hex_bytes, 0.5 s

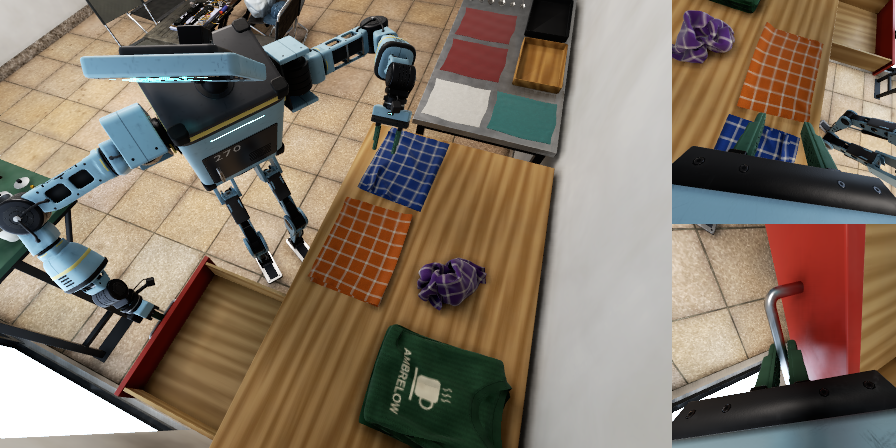R -656 1147 308, 41 90 -15, 83 -43 -34, 12. L 111 803 745, -20 82 -54, -94 0 35, 50. Base. Camera 1852, -5 86 51, 100 5 0

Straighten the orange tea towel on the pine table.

80282370E7FE7FA7FDBAC8008008008008008008BA800800800
